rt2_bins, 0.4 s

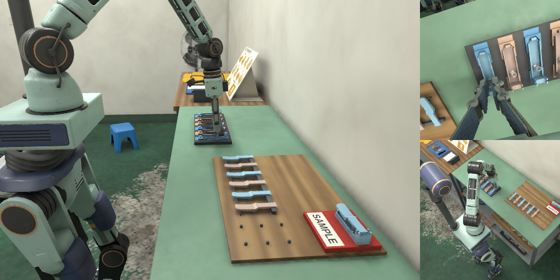R 475 259 66, 9 0 -100, 1 100 0, 10. Base. Camera 394 -793 435, 5 93 -38, 100 -5 0

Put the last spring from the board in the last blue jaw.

0 128 128 124 128 128 128 239 128 128 128
